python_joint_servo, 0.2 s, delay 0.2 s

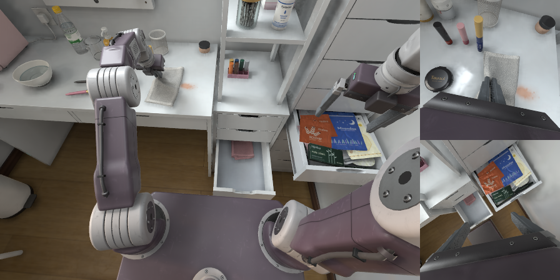R joints 26 -8 99 1 79 -6, 324 -310 1004, 17 -6 -98, -34 -94 0, 110. L joints 11 56 51 7 45 -16, 683 286 809, 48 0 -87, 0 -100 -1, 6. Torso joints 478. Camera 10 5 1375, 52 4 -85, 7 -100 0
right.servo_j([0.458, -0.143, 1.730, 0.023, 1.379, -0.112])
right.gripper.move(0.110)
left.servo_j([0.196, 0.973, 0.888, 0.131, 0.786, -0.271])
left.gripper.move(0.006)
torso.move(0.478)

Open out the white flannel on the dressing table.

left.servo_j([0.206, 0.990, 0.929, 0.146, 0.730, -0.297])
